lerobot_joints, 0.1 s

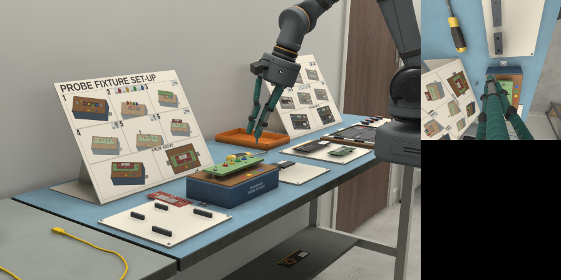R joints -85 68 10 121 2 36 54, 421 298 130, 26 19 -95, -77 -55 -32, 15. Torso joints 664. Base. Camera -336 1474 429, 59 -77 -23, -79 -61 1
{"j1.pos": -85.4, "j2.pos": 67.9, "j3.pos": 10.4, "j4.pos": 121.1, "j5.pos": 2.1, "j6.pos": 36.0, "j7.pos": 53.8, "grip.pos": 12, "t1.pos": 663.9, "forward.pos": 0.0, "left.pos": 0.0, "turn_left.pos": 0.0}

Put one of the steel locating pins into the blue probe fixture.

{"j1.pos": -90.9, "j2.pos": 65.5, "j3.pos": 13.3, "j4.pos": 117.1, "j5.pos": 0.2, "j6.pos": 36.3, "j7.pos": 58.6, "grip.pos": 9, "t1.pos": 664.6, "forward.pos": 0.1, "left.pos": 0.0, "turn_left.pos": 0.0}
